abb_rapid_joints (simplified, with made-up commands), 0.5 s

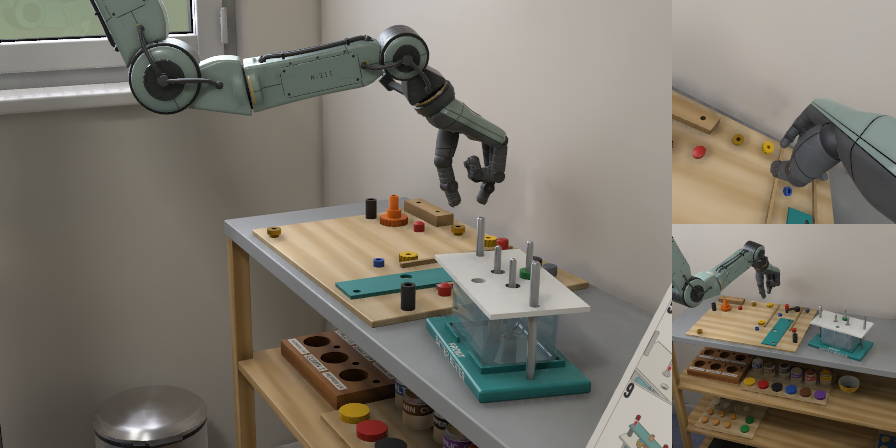R joints 14 16 85 8 -65 -11, 679 -102 100, 0 1 -100, 100 -6 0, 14, tips 20 33 148, 20 80 150, 8 52 90, -13 48 79. Torso joints 828. Camera 3 -1412 477, 31 91 -28, 94 -33 -1
MoveAbsJ [13.8,15.8,85.0,7.5,-64.6,-11.0], v10, fine, tool0;
g_MoveTo 14.2;
Set_thumb [19.6,32.7,148.4];
Set_index [20.2,79.7,150.3];
Set_middle [8.0,52.4,89.7];
Set_ring [-13.5,48.4,79.3];
Set_torso [828.4];

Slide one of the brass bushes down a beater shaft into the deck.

MoveAbsJ [5.7,17.3,77.4,3.4,-57.9,-5.6], v200, fine, tool0;
g_MoveTo 16.6;
Set_thumb [19.6,30.9,148.8];
Set_index [19.7,81.1,150.6];
Set_middle [8.0,52.2,89.8];
Set_ring [-13.2,48.4,79.3];
